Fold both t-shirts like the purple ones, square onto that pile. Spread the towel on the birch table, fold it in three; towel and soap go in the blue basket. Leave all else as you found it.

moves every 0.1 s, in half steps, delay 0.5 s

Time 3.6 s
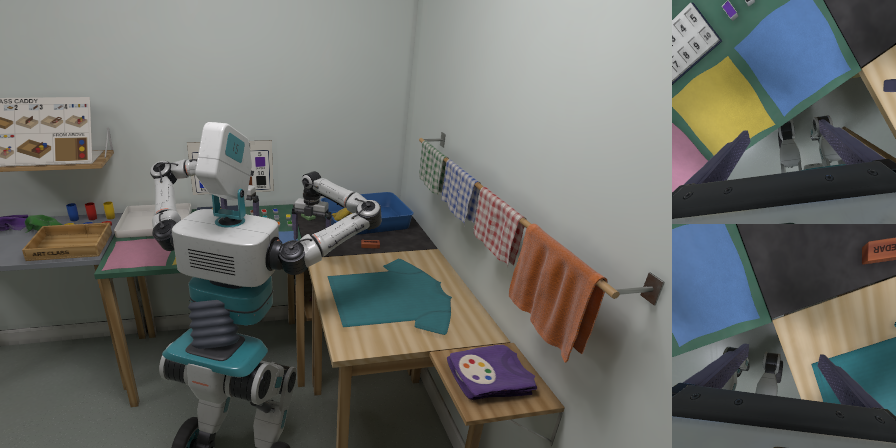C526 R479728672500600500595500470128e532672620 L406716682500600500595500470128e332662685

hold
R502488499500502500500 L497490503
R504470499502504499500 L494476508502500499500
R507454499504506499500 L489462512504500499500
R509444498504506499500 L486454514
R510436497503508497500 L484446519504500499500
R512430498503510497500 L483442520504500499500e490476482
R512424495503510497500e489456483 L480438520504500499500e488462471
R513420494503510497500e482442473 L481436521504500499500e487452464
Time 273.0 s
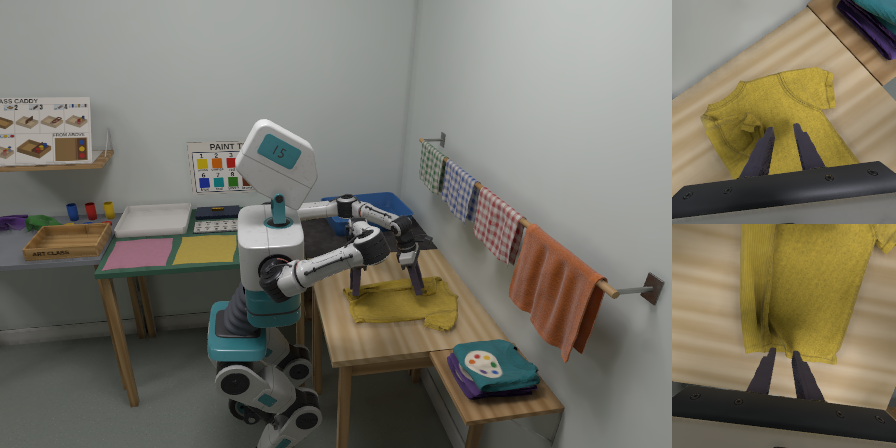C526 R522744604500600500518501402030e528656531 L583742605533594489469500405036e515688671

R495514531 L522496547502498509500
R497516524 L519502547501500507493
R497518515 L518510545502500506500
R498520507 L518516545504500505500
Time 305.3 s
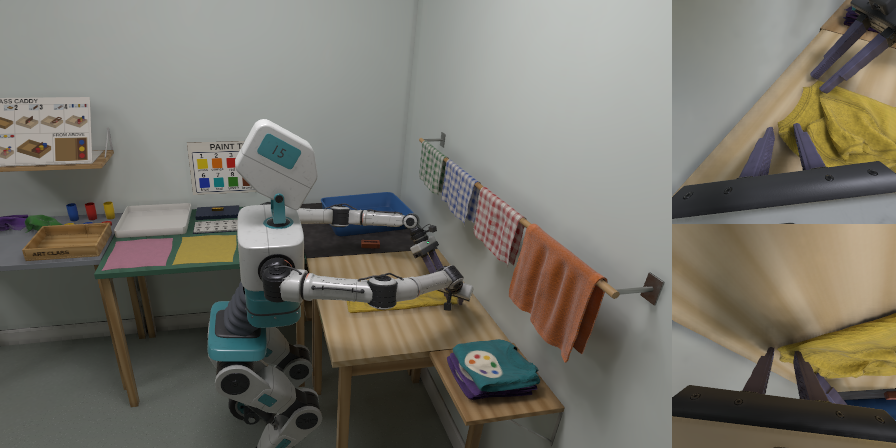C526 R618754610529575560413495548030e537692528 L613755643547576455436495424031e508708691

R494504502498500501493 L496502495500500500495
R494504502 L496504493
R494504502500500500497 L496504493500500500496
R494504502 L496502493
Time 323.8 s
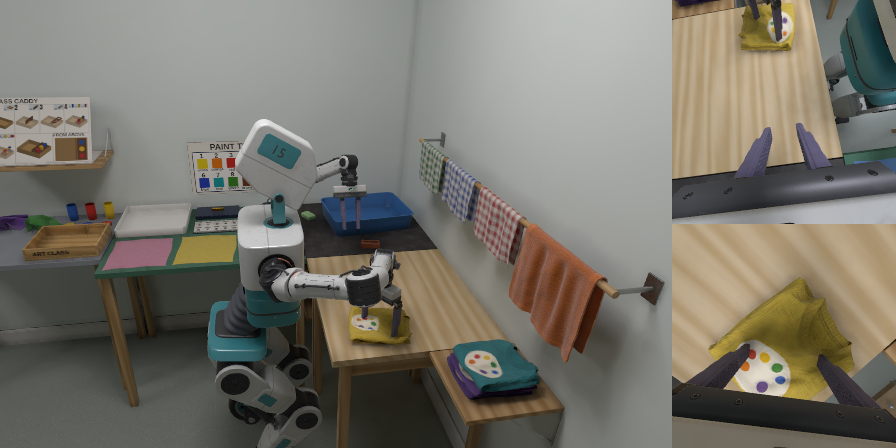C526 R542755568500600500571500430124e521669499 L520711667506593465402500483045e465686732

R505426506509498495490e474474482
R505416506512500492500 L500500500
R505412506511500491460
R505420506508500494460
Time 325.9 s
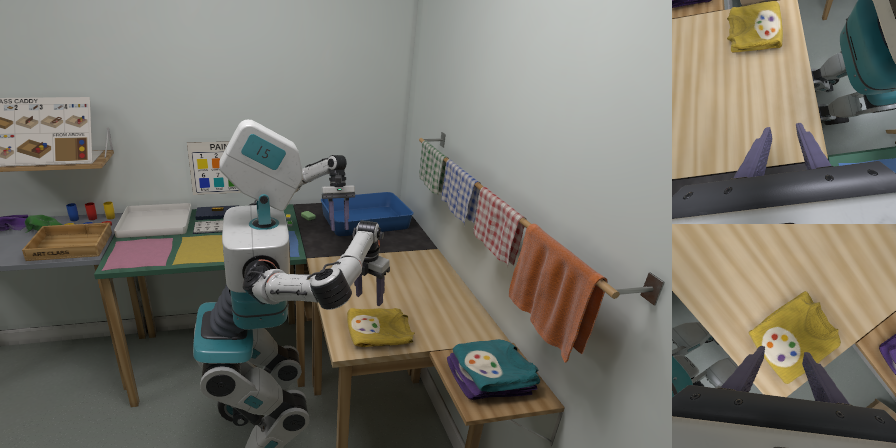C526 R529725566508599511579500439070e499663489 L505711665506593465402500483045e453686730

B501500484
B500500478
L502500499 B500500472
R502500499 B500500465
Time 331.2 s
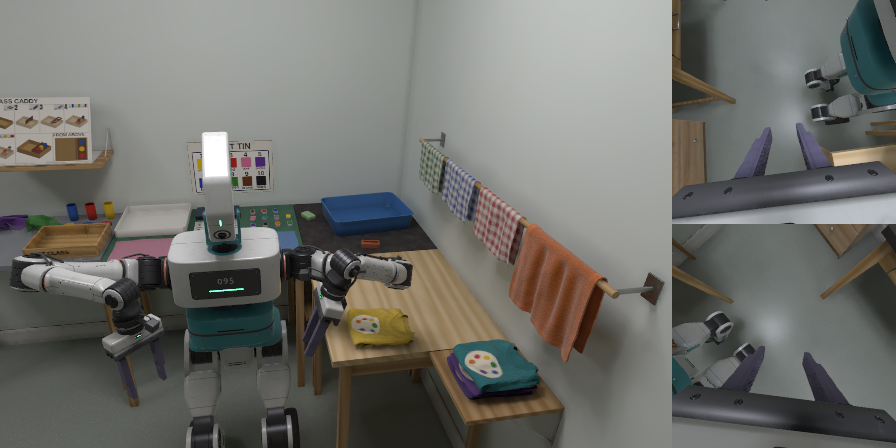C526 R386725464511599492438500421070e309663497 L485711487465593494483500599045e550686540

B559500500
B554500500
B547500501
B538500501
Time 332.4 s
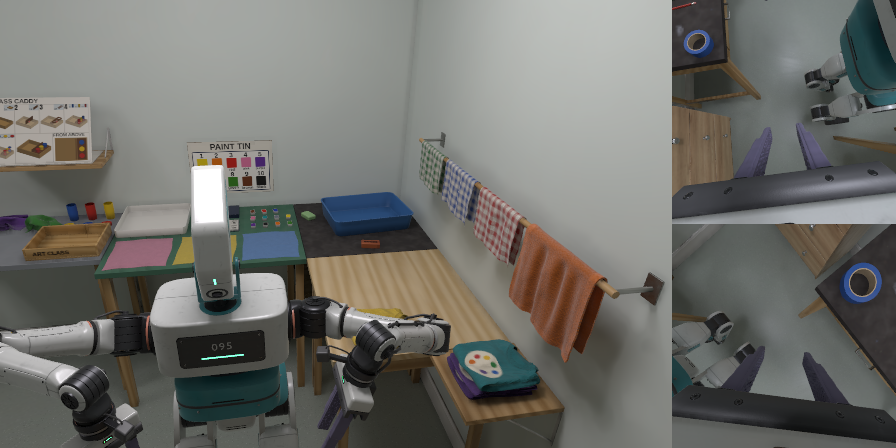C526 R398725395511599492439500421070e321663428 L497711418465593494483500599045e562686473

L501500502 B515501541
R503500500 B517501548
B519501555
B521501561
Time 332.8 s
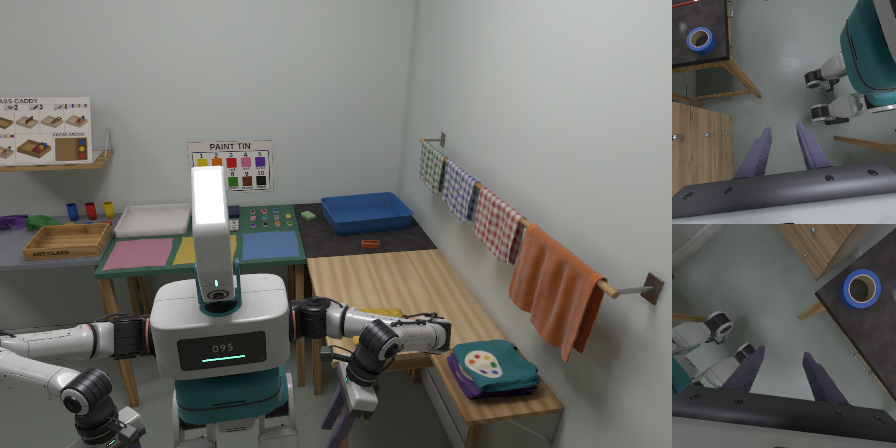C526 R402725393511599492441500419070e323663424 L500711419465593493480500598045e563686475

B523501566
B524501570
B526502574
L501500502 B527502577
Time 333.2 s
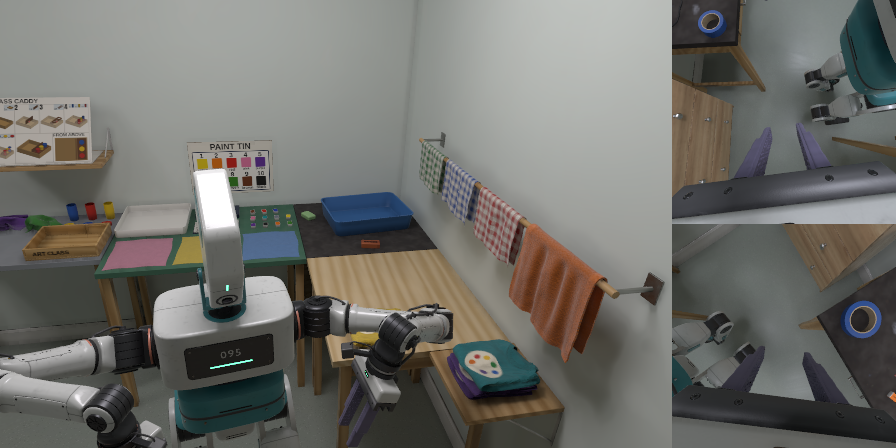C526 R417725384512599494451500413070e336663405 L511711423466593488468500595045e567686486

R503500500 B528502580
B528502581
B528502581
B528502581
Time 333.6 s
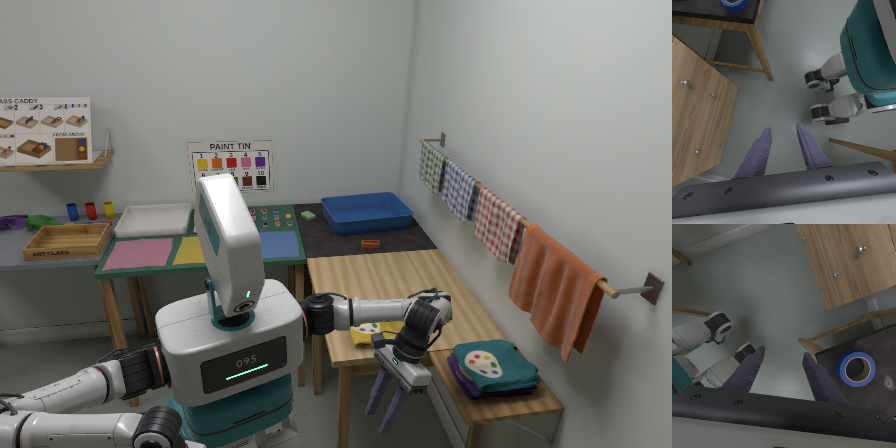C526 R443725375513599496470500405070e360663379 L528711431469593482450500587045e570686505

B527502580
B527502577
B526502574
B525502571
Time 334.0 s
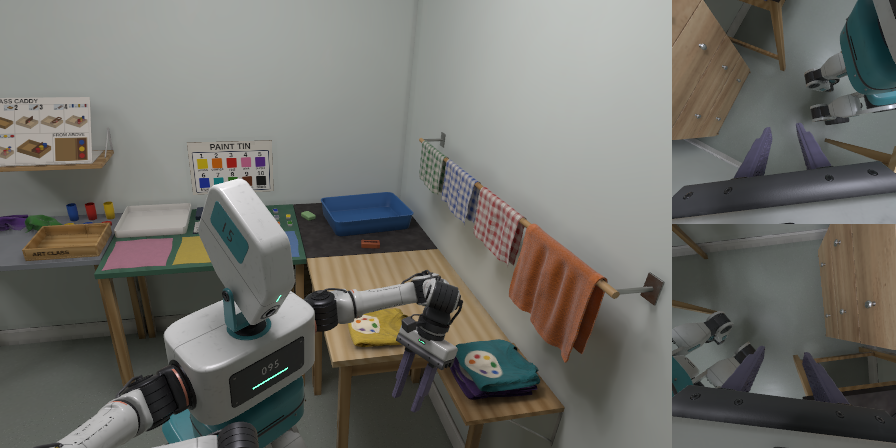C526 R478725370514599500494500400070e395663354 L545711446475593475430500572045e568686527

B523502566
B521501561
R499500498 B519501555
B517501549
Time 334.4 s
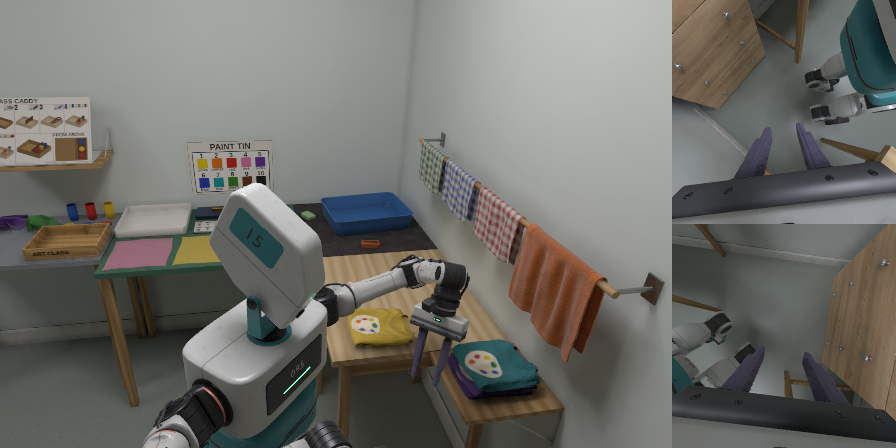C526 R512725375513599503519500402070e436663339 L559711465481593470415500553045e561686549

B514500541
B511500534
L500500497 B509500526
B507500518
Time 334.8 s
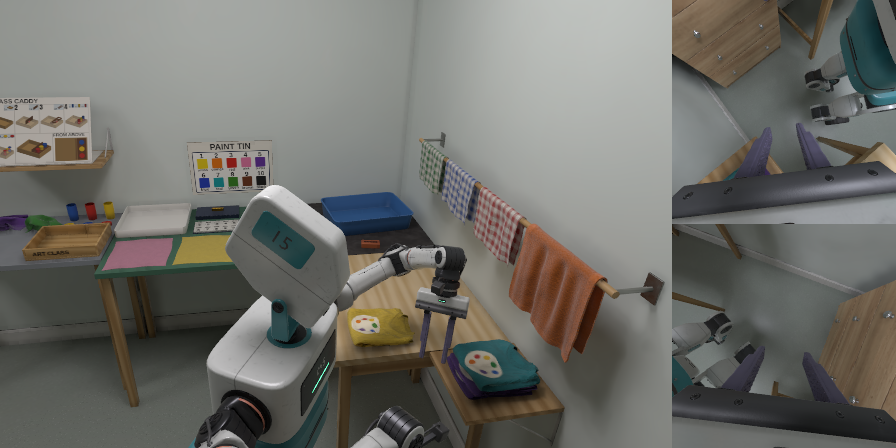C526 R539725385512599505538500408070e472663334 L567711482488593466406500534045e552686566

R499500498 B504500510
B501500506
B501500510
B503500521
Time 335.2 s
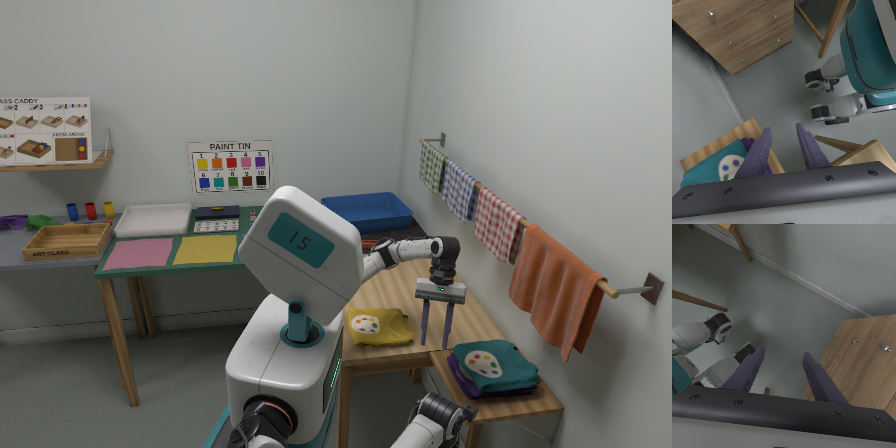C526 R555725394511599507550500414070e495663335 L570711494493593465402500521045e543686575

B505500534
R501500502 B507500546
L498500501 B508501555
R501500502 B509501563
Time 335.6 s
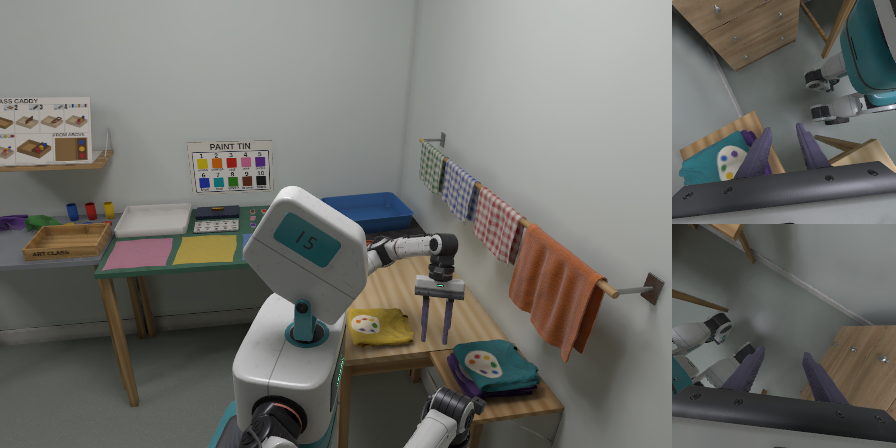C526 R559725397511599508554500416070e502663335 L570711498494593465402500517045e541686577

B510501569
B511500573
B511500575
B511501575
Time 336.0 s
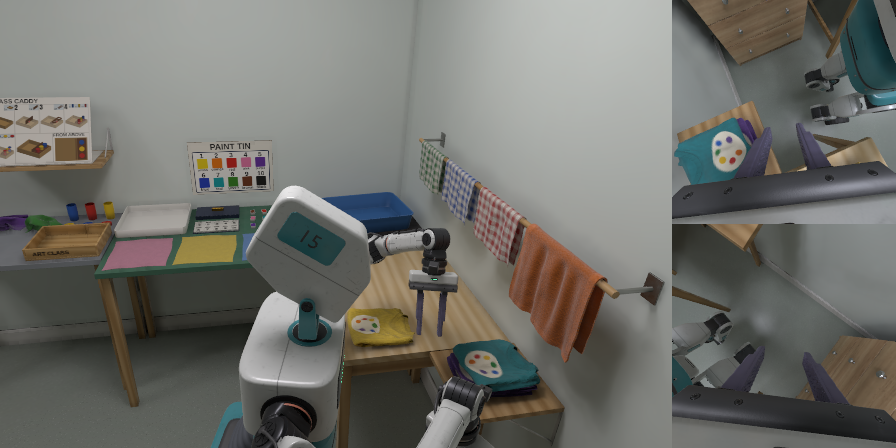C526 R567725406511599509561500421070e516663339 L568711507497593465400500508045e532686583

L498500501 B510501573
B510501569
B509501563
B508500555
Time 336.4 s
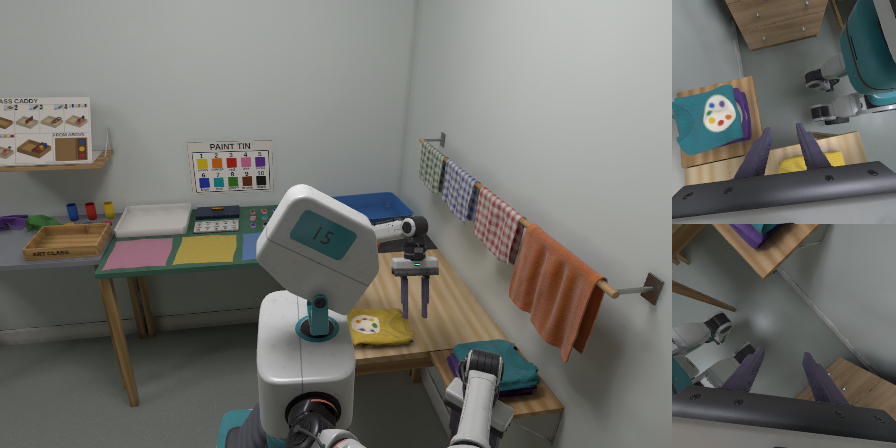C526 R580725427509599511576500436070e544663351 L561711527505593465401500487045e509686594

B506500546
L502498499 B505500535
B503500523
L502500499 B502500511
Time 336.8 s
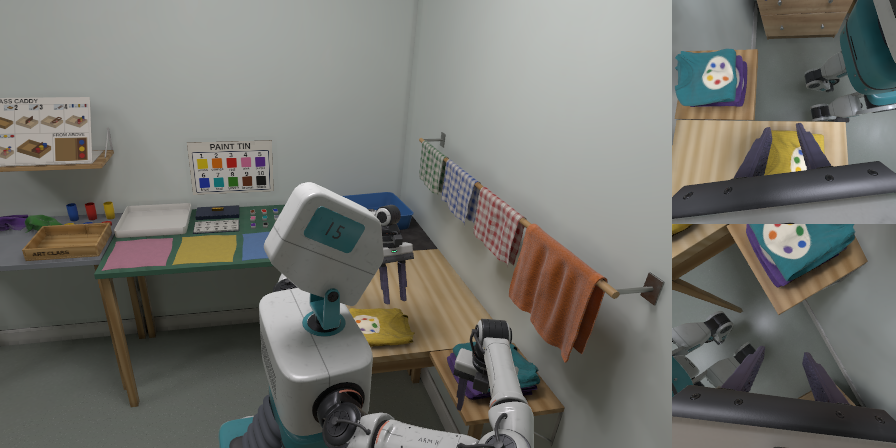C526 R590725453506599512589500454070e572663371 L548711545513593467406500465045e483686599

R500500497
R500500497 L502500499
hold
hold
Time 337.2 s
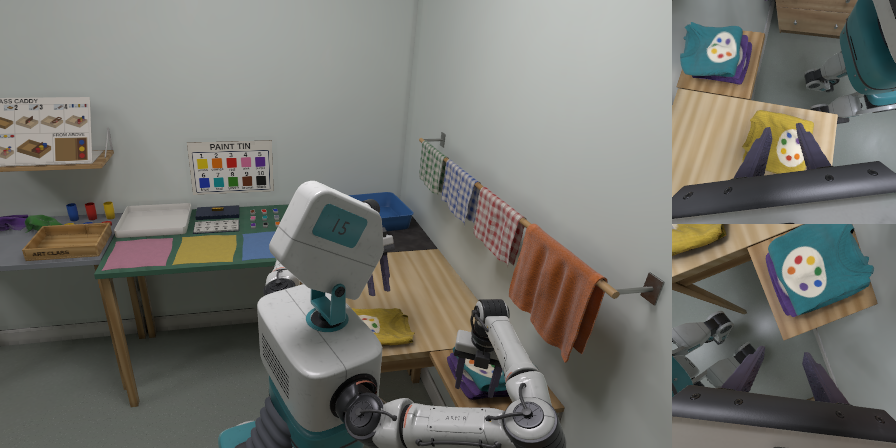C526 R593725470504599513595500468070e587663386 L538711556517593469412500452045e466686599

hold
R495500522503500500500 L505504515500500500503
R491500545503500500497 L511508528
R487502559503498500500 L513514536498500501500
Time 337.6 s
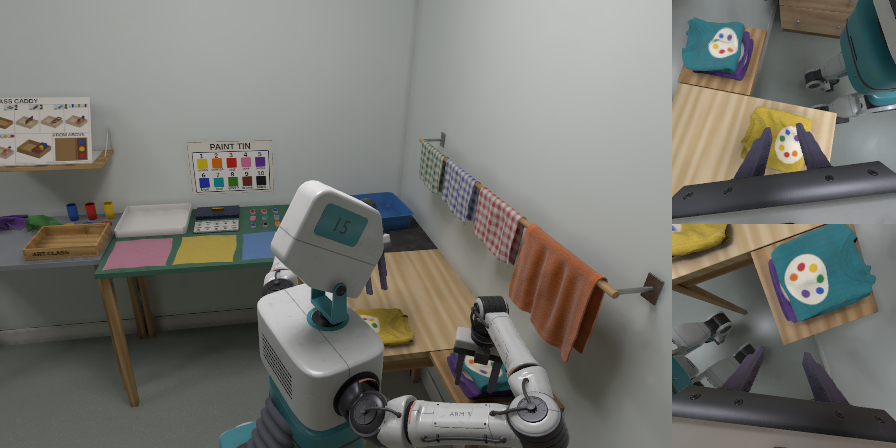C526 R593725472504599513595500469070e588663388 L537711557518593469413500450045e464686599

R484502564506498500500 L515516540498500501506
R482502571508498501500e507486552 L518518543500498503500
R481502577508498501500e507486557 L519520544500498503500
R479502581508498501500e505490561 L519524544
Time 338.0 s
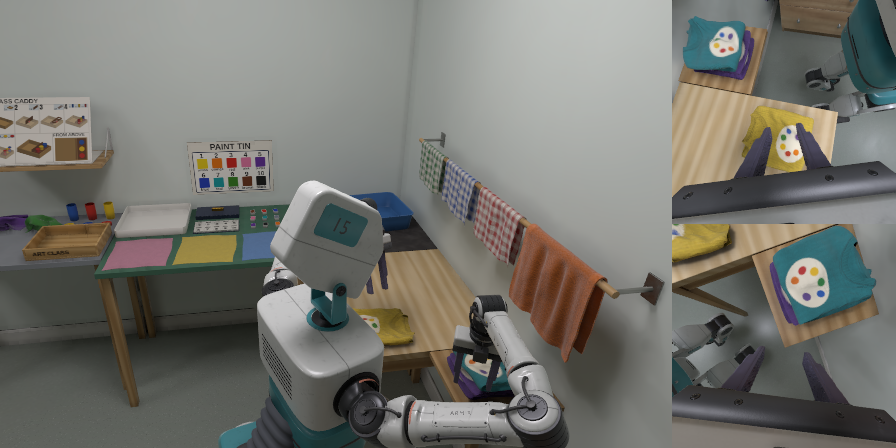C526 R592725475504599514595501469070e589663389 L538711559518594469413500450045e464686599

R476504583510498502500e503494563 L521526543498500501504
R473506583510498502497e502496564 L524530540498498501500
R475506585510498499495e500498565 L525532539500498503500
R473508586510498499500e498500565 L525534536500498503500
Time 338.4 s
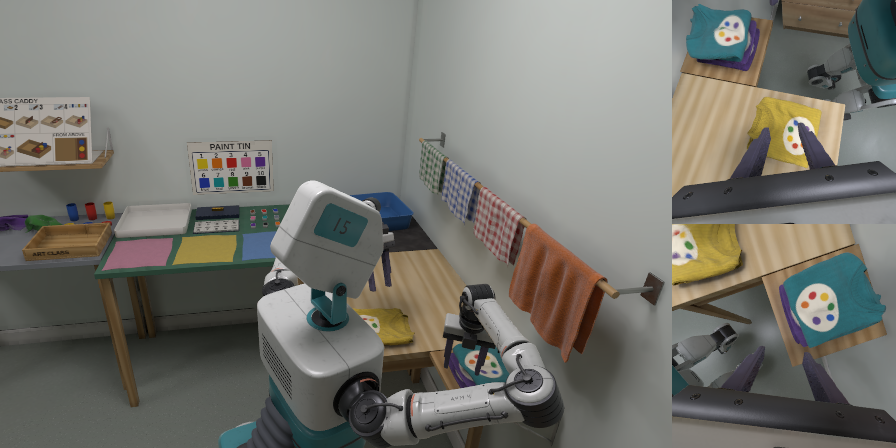C526 R589725490503598518596502471070e591660401 L541715568516593468413498450051e465688599

R470510586511498501500e496504566 L527536529498500501505
R471510583511498501500e493506563 L529538522498500501500
R472512581508498501500e491508563 L531536515500498503500
R471514580508496501500e488512563 L532540512500498503500
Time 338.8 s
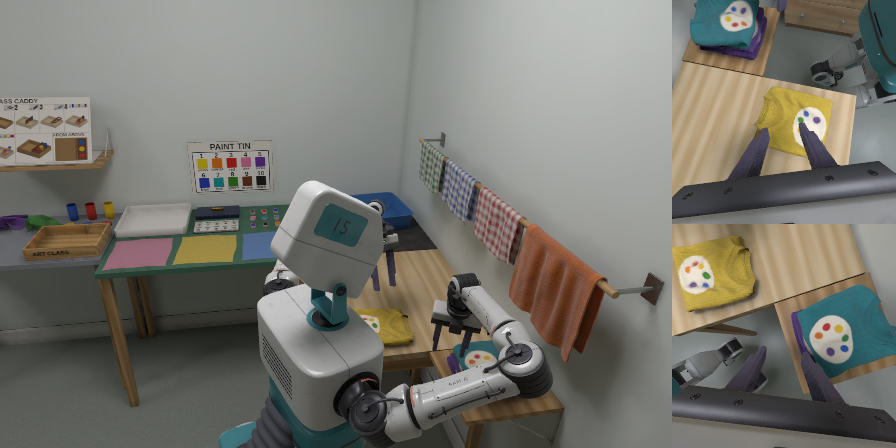C526 R583726508502597523596505473062e592658416 L546721577515593467414496449055e467690599

R468520580508496501497e485514565 L533542508500500503500
R465528579507498502500e483520567 L532544507498502504500
R464538575505498503500e482526568 L529544507497502503500
R469546563505498503500 L521544503498502501500
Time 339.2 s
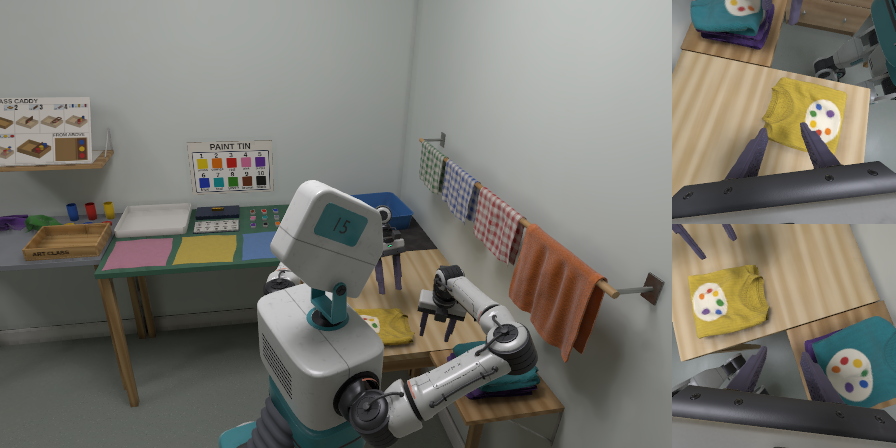C526 R577729527501595530596507474062e591658431 L553729583513593465414493449060e473692599

R478550545507498502500 L511542501500500503500
R488552523506498500500 L506540500
R497552508 L501538502500500500500
R498552501 L498534501
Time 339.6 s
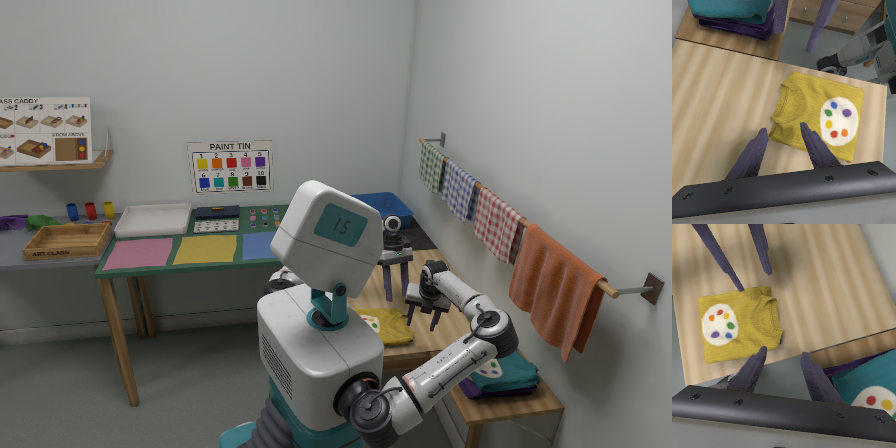C526 R570734545499594534597509477059e588662447 L560739585510593464414490450060e480694598

R498548501 L500530500
R500536500 L500524500
R500520500 L500518500
R502512499 L500512500
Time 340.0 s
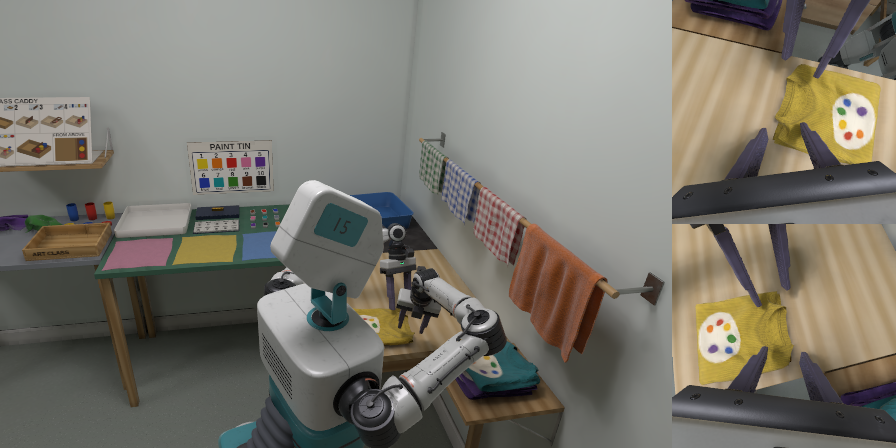C526 R566745553497593537597511479059e586668456 L562748585508593463414488451060e484698597

R502508499 L500508500
R502506499
hold
hold
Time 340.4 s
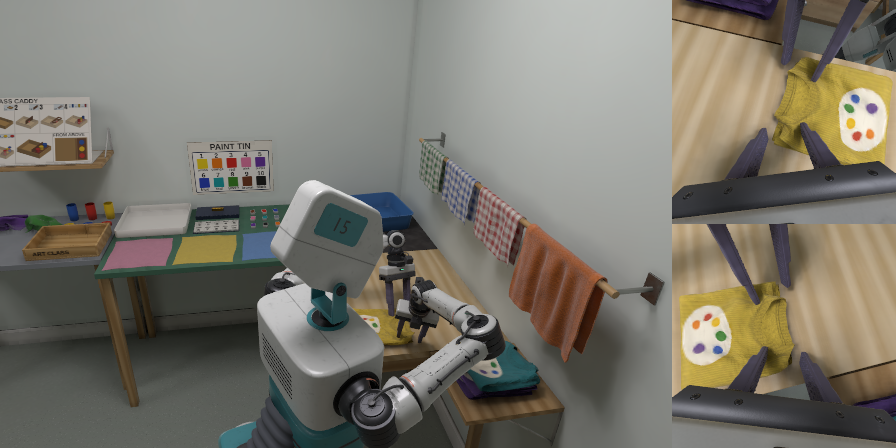C526 R566754554497593537597511479059e587673458 L562754585508593463414488451060e483701597

R502504499500500500495 L500504500500500500494
hold
hold
R500506500497500500500
hold
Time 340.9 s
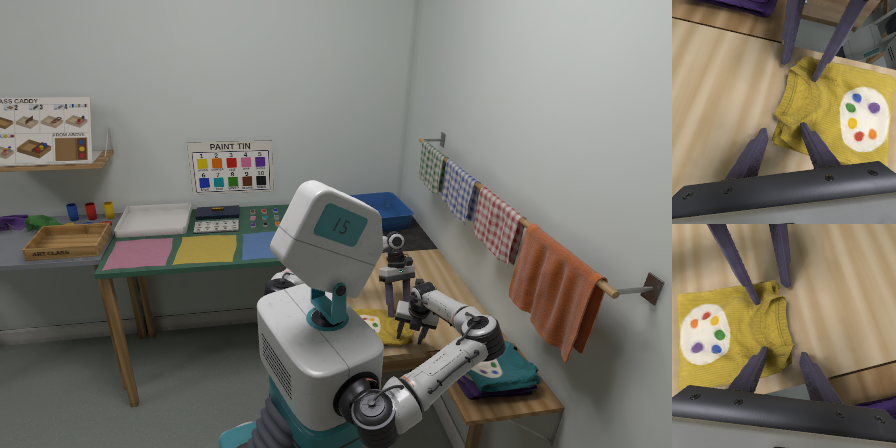C526 R566755553497592538597512479059e587674458 L562755585508593463414488451060e483702597

hold
R502504499
hold
hold
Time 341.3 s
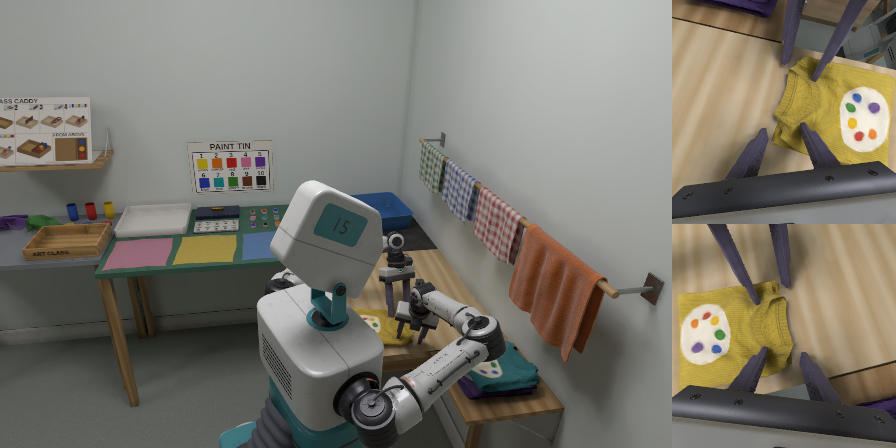C526 R566755553497592538597512479054e587674457 L562755585508593463414488451056e483702597

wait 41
R500504500500500500494 L500504500500500500492
R497504500 L497504500
R496504501500498503488 L495504497498502501490
R491504502 L493504495498502504500
R496504501500498503492 L495504497498502504490
R494504502500498503500 L495504497498502504490
R496506501501498504494 L495504497498502504490
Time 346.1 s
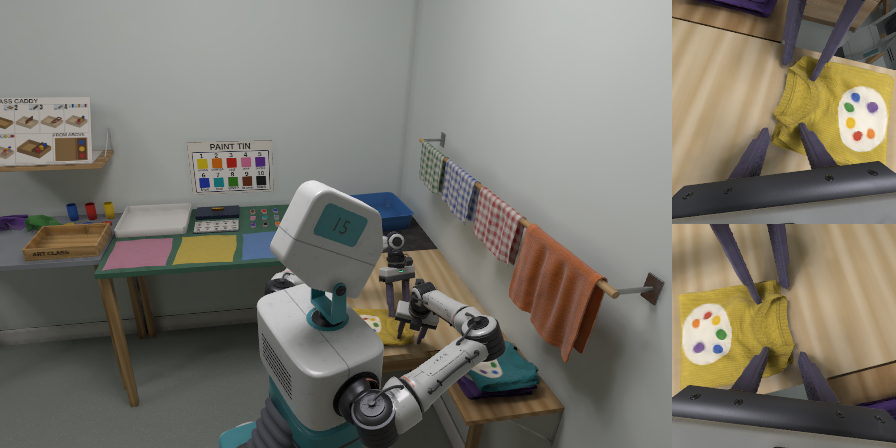C526 R566755553497592538597512479054e587674458 L562755585508592463414488451055e483702597

R493506501501498504500 L495504497498502504500
R493506501500498506494 L495504497498502504490
R493506501 L495506497498502504500
R493506501500498503493 L495506497497500503496
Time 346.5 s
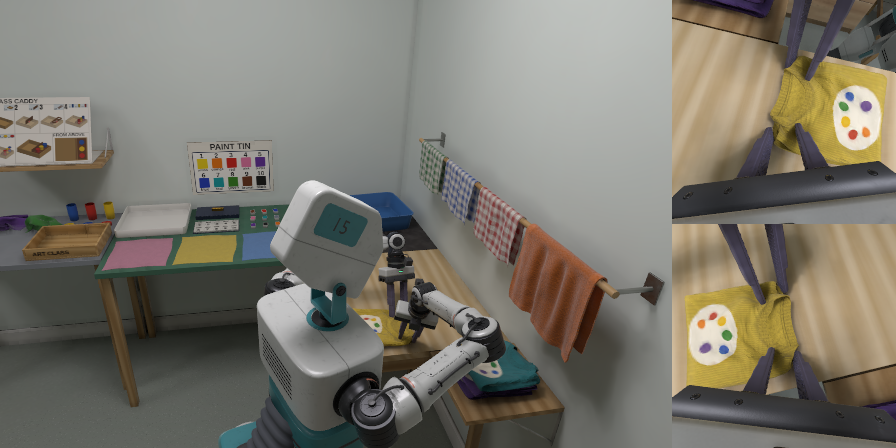C526 R564755554494592538597514480035e587675458 L561755584506592462413485452041e483702597

R491506502 L492506497498500501500
R493506501498500501493 L493506498500500500492
R493506501 L493504498
R493506501499500498495 L493506498501500502496
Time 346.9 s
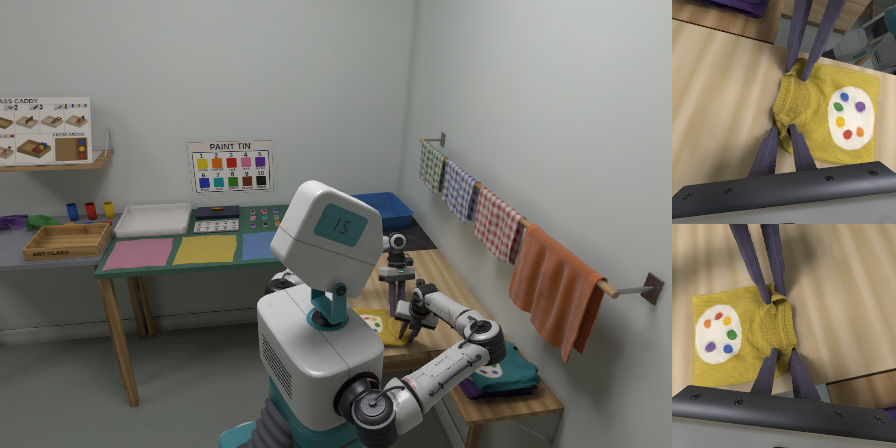C526 R563755554490591539597518482023e588677457 L559755583502592460413482454022e484702596

R492506499 L492504497
R494506500
R494506500e495494504 L496506498
hold
